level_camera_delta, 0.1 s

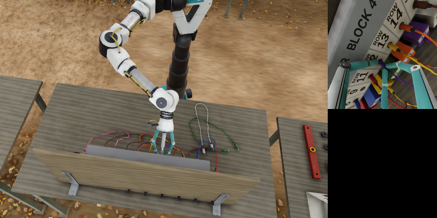R 52 1179 456, -8 72 -69, 8 69 72, 20, tips 0 -20 200, 7 13 197, -8 13 198. Base. Camera 1426, 5 85 53, 100 -5 0

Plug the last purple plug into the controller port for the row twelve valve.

R499505500498500500495t500499500i482485492m518486492 B500500500
